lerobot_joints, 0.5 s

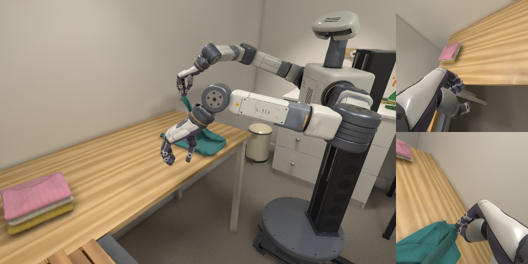R joints 110 14 -98 72 -110 72 -114, 701 -18 1033, 13 -1 -99, 99 -5 13, 0, tips 13 40 124, 22 50 126, 3 49 126, -12 47 121, -27 49 109. L joints 100 64 -91 77 85 -63 12, 650 455 961, 0 1 -100, -100 3 0, 32, tips 15 -23 124, 21 -70 125, 4 -70 125, -12 -71 122, -28 -73 109. Torso joints 578. Base. Camera 557 1024 1315, 6 -90 -42, -100 -7 1
{"right_j1.pos": 109.9, "right_j2.pos": 13.8, "right_j3.pos": -98.0, "right_j4.pos": 72.4, "right_j5.pos": -110.4, "right_j6.pos": 72.3, "right_j7.pos": -113.8, "right_grip.pos": 0, "right_thumb_x.pos": 12.9, "right_thumb_y.pos": 40.1, "right_thumb_z.pos": 124.4, "right_index_x.pos": 22.3, "right_index_y.pos": 49.8, "right_index_z.pos": 125.5, "right_middle_x.pos": 3.4, "right_middle_y.pos": 49.2, "right_middle_z.pos": 125.9, "right_ring_x.pos": -12.4, "right_ring_y.pos": 46.9, "right_ring_z.pos": 121.4, "right_little_x.pos": -27.1, "right_little_y.pos": 49.2, "right_little_z.pos": 109.3, "left_j1.pos": 100.3, "left_j2.pos": 64.0, "left_j3.pos": -91.4, "left_j4.pos": 76.7, "left_j5.pos": 84.8, "left_j6.pos": -62.6, "left_j7.pos": 12.4, "left_grip.pos": 33, "left_thumb_x.pos": 15.2, "left_thumb_y.pos": -23.3, "left_thumb_z.pos": 124.4, "left_index_x.pos": 20.8, "left_index_y.pos": -70.2, "left_index_z.pos": 125.4, "left_middle_x.pos": 3.9, "left_middle_y.pos": -69.9, "left_middle_z.pos": 125.4, "left_ring_x.pos": -12.3, "left_ring_y.pos": -70.8, "left_ring_z.pos": 121.6, "left_little_x.pos": -27.6, "left_little_y.pos": -72.6, "left_little_z.pos": 109.1, "t1.pos": 577.9, "forward.pos": 0.0, "left.pos": 0.0, "turn_left.pos": 0.0}

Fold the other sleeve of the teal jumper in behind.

{"right_j1.pos": 105.2, "right_j2.pos": 5.7, "right_j3.pos": -98.4, "right_j4.pos": 60.7, "right_j5.pos": -112.1, "right_j6.pos": 65.1, "right_j7.pos": -119.4, "right_grip.pos": 1, "right_thumb_x.pos": 19.5, "right_thumb_y.pos": 75.6, "right_thumb_z.pos": 105.4, "right_index_x.pos": 18.2, "right_index_y.pos": 28.5, "right_index_z.pos": 115.5, "right_middle_x.pos": 5.2, "right_middle_y.pos": 37.6, "right_middle_z.pos": 119.7, "right_ring_x.pos": -12.4, "right_ring_y.pos": 46.8, "right_ring_z.pos": 121.4, "right_little_x.pos": -27.0, "right_little_y.pos": 49.1, "right_little_z.pos": 109.3, "left_j1.pos": 100.3, "left_j2.pos": 64.0, "left_j3.pos": -91.4, "left_j4.pos": 76.6, "left_j5.pos": 84.8, "left_j6.pos": -62.6, "left_j7.pos": 12.4, "left_grip.pos": 33, "left_thumb_x.pos": 15.3, "left_thumb_y.pos": -23.1, "left_thumb_z.pos": 124.5, "left_index_x.pos": 20.8, "left_index_y.pos": -70.2, "left_index_z.pos": 125.4, "left_middle_x.pos": 3.9, "left_middle_y.pos": -70.0, "left_middle_z.pos": 125.3, "left_ring_x.pos": -12.3, "left_ring_y.pos": -71.2, "left_ring_z.pos": 121.5, "left_little_x.pos": -27.5, "left_little_y.pos": -72.6, "left_little_z.pos": 109.1, "t1.pos": 577.9, "forward.pos": 0.0, "left.pos": 0.0, "turn_left.pos": 0.0}
